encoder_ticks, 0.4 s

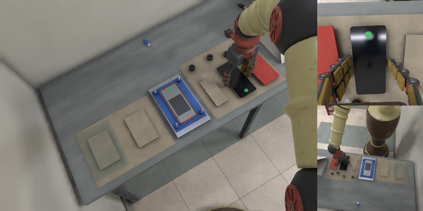R joints 58 42 27 74 0 37 148, 374 -559 29, -1 1 -100, 44 90 0, 78. Torso joints 330. Base. Camera 236 -27 900, 33 -29 -90, -82 -55 -13
2713,2526,2357,2892,2047,2467,3728,78,330,0,0,2048

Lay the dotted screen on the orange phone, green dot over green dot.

2713,2527,2357,2892,2047,2467,3728,62,330,0,0,2048
